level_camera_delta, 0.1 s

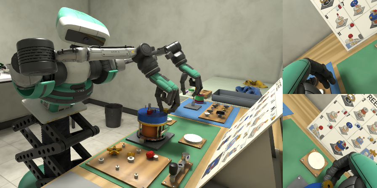R 104 240 725, -1 100 1, 95 1 -31, 14, tips 13 32 123, 23 61 125, 6 61 124, -9 41 58, -21 41 52. L 236 224 932, 0 100 0, -89 0 45, 29, tips 15 -24 124, 24 -69 125, 6 -69 125, -10 -40 66, -22 -40 59. Base. Camera 356, 1 25 97, 100 -5 0

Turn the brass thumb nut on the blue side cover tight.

R502499500499559500487t508531486i498484494m500486493r499501499l500501499 L500500501500500500501t500501501i500500500m499500501r500500500l501500499 B500500500
